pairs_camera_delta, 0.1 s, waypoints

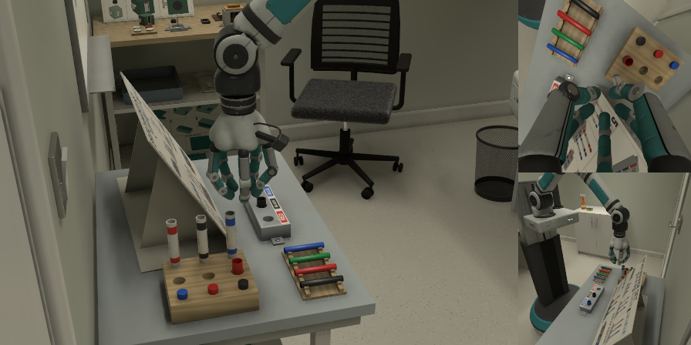R -29 29 1176, 3 90 44, -98 -5 17, 30, tips 0 -23 147, 22 -7 147, 13 19 146, -14 19 147, -22 -7 147. Base. Camera 714, -3 -90 -44

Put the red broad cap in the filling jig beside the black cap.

position x=-7 y=+16 z=-37 rotation rx=-0.2 ry=-1.9 rz=-1.0 grip=-1 thumb thumb_x=+0 thumb_y=+0 thumb_z=+0 index index_x=+0 index_y=+0 index_z=+0 middle middle_x=+0 middle_y=+0 middle_z=+0 ring ring_x=+0 ring_y=+0 ring_z=+0 little little_x=+0 little_y=+0 little_z=+0 | base forward=+0 left=+0 turn_left=+0.0
